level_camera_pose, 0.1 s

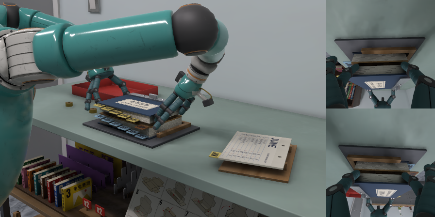R 30 343 1116, -40 85 34, -58 5 -81, 115, tips 0 -56 146, 12 96 135, -12 56 146. L -158 345 1273, 41 85 -34, 70 -5 72, 115, tips 0 55 146, 12 -96 134, -12 -57 146. Base. Camera 406, 0 28 96, 100 -1 0
R507586529460585534442505419115t500500500i500500500m500500500 L461586568541585466570495572115t500500500i500500500m500500500 B500500500

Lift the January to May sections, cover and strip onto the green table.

R505585530459584535442506418115m500499500 L462585566542584465570495571115t500501500m500502501
